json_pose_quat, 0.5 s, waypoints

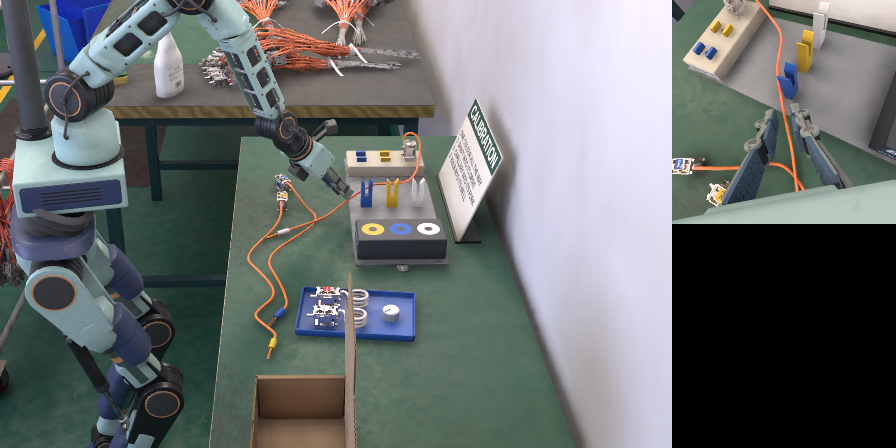R 577 -22 869, 58 29 -76, 46 -89 2, 20. Base. Camera 90 -1841 1887, 22 83 -51, 97 -24 2
{"arm": {"position": [0.577, -0.022, 0.869], "rotation": [0.076, -0.910, -0.227, -0.338], "gripper": 0.020}, "base": [0.000, 0.000, 0.000]}

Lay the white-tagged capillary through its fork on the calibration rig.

{"arm": {"position": [0.595, -0.012, 0.843], "rotation": [0.078, -0.913, -0.223, -0.331]}}
